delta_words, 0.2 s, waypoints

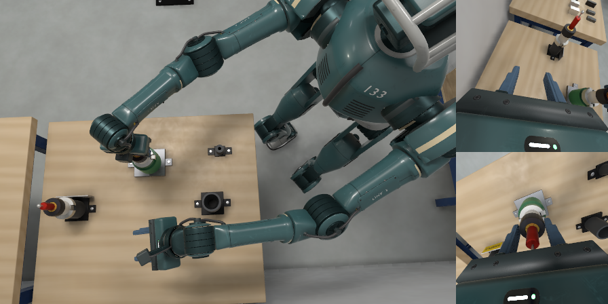R -257 844 199, 0 100 2, 100 0 -9, 50. L -219 790 -48, -76 64 -9, -13 -1 99, 50. Base. Camera 999, 0 97 23, 100 0 0

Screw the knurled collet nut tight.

R up 2 near 2 tipnear 1 cw 1 open 25 L right 1 away 1 tipaway 0 B499500500
